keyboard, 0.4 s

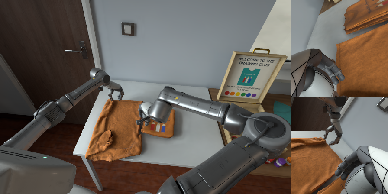R 18 671 524, -3 100 8, -33 -9 94, 41, tips 14 22 134, 25 79 136, 6 80 135, -11 80 131. L -179 805 805, -9 100 -3, -95 -10 -31, 33, tips 15 -26 134, 25 -75 136, 6 -75 135, -11 -75 132. Base. Camera 863, 3 70 72, 100 -4 0

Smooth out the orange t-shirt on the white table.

L> a10 r47 s25 i1 q4 l3
